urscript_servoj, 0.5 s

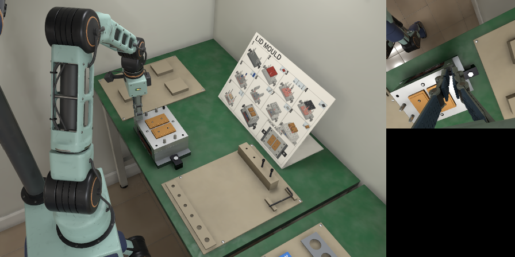R joints -65 28 -7 108 6 45 55, 263 405 101, -2 0 -100, 1 100 0, 9. Torso joints 336. Base. Camera 115 -566 1059, 23 64 -73, 94 -33 1
servoj([-1.1411, 0.4886, -0.1272, 1.8782, 0.1053, 0.7861, 0.9659])
rq_move(239)
set_torso([0.336])
set_base([0.000, 0.000, 0.0000])

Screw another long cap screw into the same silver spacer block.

servoj([-1.3666, 0.5099, -0.3997, 1.8907, 0.2746, 0.7921, 2.0209])
rq_move(255)
